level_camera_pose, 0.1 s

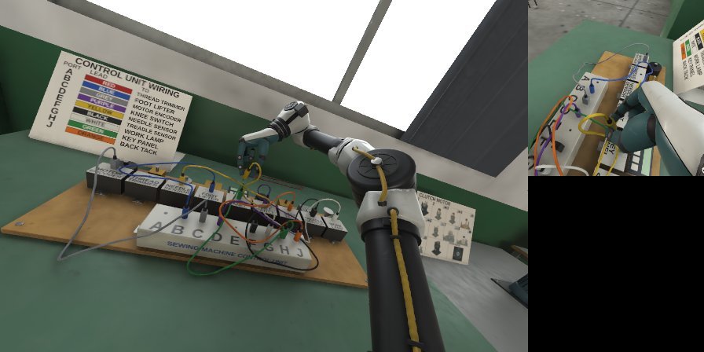R 22 200 436, 7 87 -49, -100 4 -8, 3, tips 15 35 124, 16 60 126, 7 45 64, -10 43 57, -22 41 51. Base. Head -52 10. Camera 371, 14 41 90, 94 -33 0
R505550359507587451400504492003t500500500i500500500m500500500r500500500l500500500 B500500500 E500500

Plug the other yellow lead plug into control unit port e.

R507556350515580441401513493000t500506498i501492498r500500501l501499501
